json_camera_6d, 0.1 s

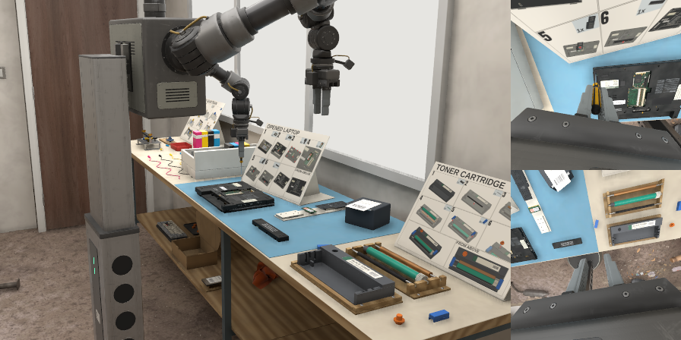R 194 -176 1616, 0 97 24, 48 21 -85, 30. L -60 -69 2372, 0 97 24, 13 24 -96, 14. Base. Camera 1457, 0 -97 -24
{"right": {"position": [0.194, -0.176, 1.616], "rotation": [0.879, -0.115, 0.464, 0.478, 0.210, -0.853], "gripper": 0.030}, "left": {"position": [-0.060, -0.069, 2.372], "rotation": [0.991, -0.034, 0.128, 0.133, 0.241, -0.961], "gripper": 0.014}, "base": [0.000, 0.000, 0.000]}

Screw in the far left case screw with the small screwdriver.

{"right": {"position": [0.195, -0.176, 1.617], "rotation": [0.879, -0.114, 0.464, 0.478, 0.210, -0.853], "gripper": 0.030}, "left": {"position": [-0.061, -0.066, 2.373], "rotation": [0.918, 0.093, -0.386, -0.397, 0.223, -0.891], "gripper": 0.000}, "base": [0.000, 0.000, 0.000]}
